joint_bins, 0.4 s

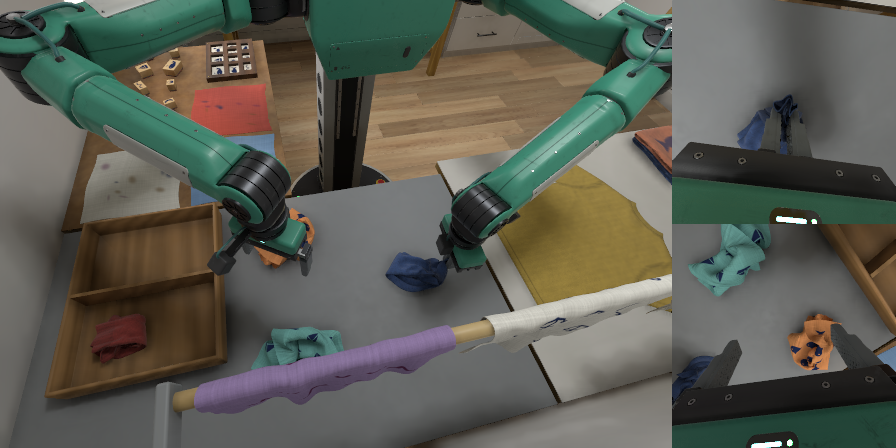R joints 95 58 -101 107 -90 83 -96, 561 -315 192, 0 0 -100, -57 -82 0, 107. L joints 92 17 -115 88 -89 71 -24, 599 57 78, 0 10 -100, 100 -9 0, 8. Torso joints 653. Base. Camera 826 -283 719, -50 15 -85, 24 97 3

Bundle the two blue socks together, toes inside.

128 128 128 128 128 128 128 249 130 86 114 103 127 166 142 12 128 128 128 128
